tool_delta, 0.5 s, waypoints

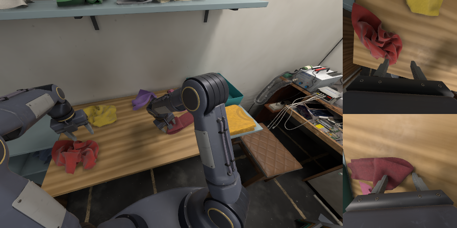R -14 616 467, 27 94 21, -75 34 -56, 68. L -403 482 319, 0 100 0, 86 0 50, 60. Base. Camera 1422, 0 73 68, 100 0 0

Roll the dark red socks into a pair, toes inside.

R500494503505500500494 B500500500
